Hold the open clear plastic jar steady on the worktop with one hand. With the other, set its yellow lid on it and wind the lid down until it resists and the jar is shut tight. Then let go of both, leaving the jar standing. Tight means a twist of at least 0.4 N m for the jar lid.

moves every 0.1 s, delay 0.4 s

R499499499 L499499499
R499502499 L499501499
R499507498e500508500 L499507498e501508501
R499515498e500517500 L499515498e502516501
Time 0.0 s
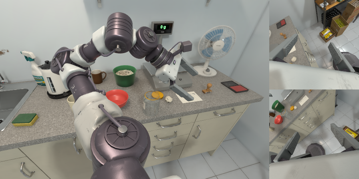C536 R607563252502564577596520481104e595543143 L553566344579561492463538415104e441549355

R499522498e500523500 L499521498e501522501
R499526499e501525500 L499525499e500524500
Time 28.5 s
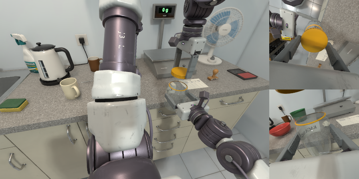C536 R548592369477507597597500523093e577590237 L549566368500600500474500597081e494490337

L499517499
L499513498500499499500
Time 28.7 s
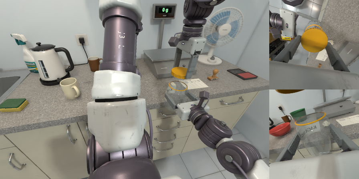C536 R548592369477507597597500523093e577590237 L549566368500600500474500597081e494490337

L499510498500498499500
L499506498500493500500
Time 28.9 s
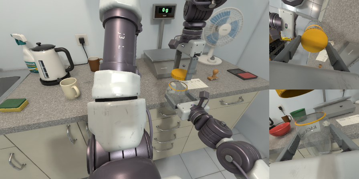C536 R548592369477507597597500523093e577590237 L549568368500600500474500597081e493491338

L499504499500487500500
L499502499500484500500
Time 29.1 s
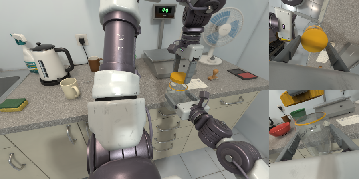C536 R548592369477507597597500523093e577590237 L549572368500600500474500597081e492493340

L499501499500483500500
L499500499500483500500
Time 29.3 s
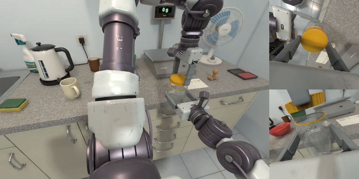C536 R548592369477507597597500523093e577590237 L549575368500600500473500596081e491495342

L499500499500483500500
L499500498501483500500
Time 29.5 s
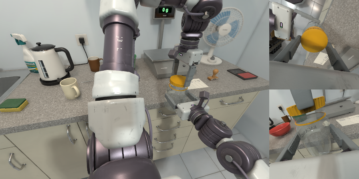C536 R548592369477507597597500523093e577590237 L549576368500600500465500594081e491495343

L499500498501484500500
L499500498500485500500e503499499
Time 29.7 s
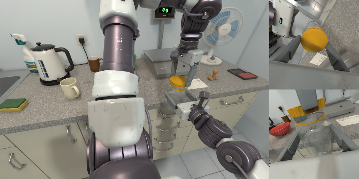C536 R548592369477507597597500523093e577590237 L549576368500600500453500588081e491496344

L499501499500486500500e503496496
L499501499500491500500
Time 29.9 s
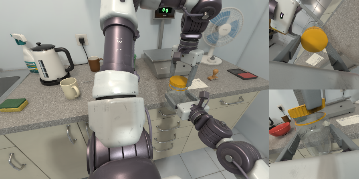C536 R548592369477507597597500523093e577590237 L549577368500600499442500582081e491497345

L499502499500495500500
L499502499
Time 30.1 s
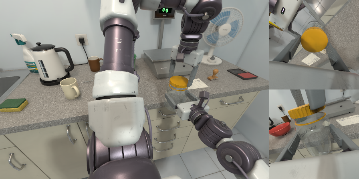C536 R548592369477507597597500523093e577590237 L549577368500600500433500574081e491497345

L499502498
hold
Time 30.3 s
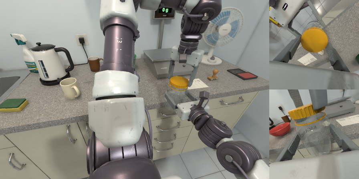C536 R548592369477507597597500523093e577590237 L549577368500600500425500566081e491496344

hold
hold
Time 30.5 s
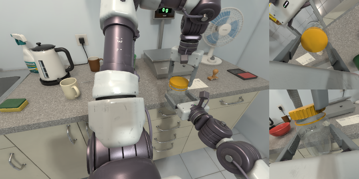C536 R548592369477507597597500523093e577590237 L549578368500600500423500563081e491497344

L499499499500503500500
L499500499500507500500
